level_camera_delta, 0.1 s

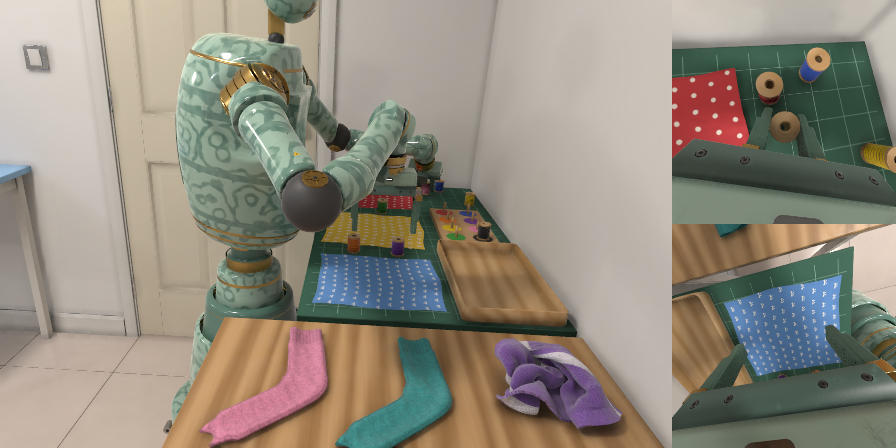R 114 358 932, 1 100 0, -100 1 4, 110. L 343 484 1663, 22 81 54, 93 0 -38, 33. Base. Camera 521, 1 36 93, 100 -4 0

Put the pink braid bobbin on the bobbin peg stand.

R500500500 L500466500500500500497 B500500500
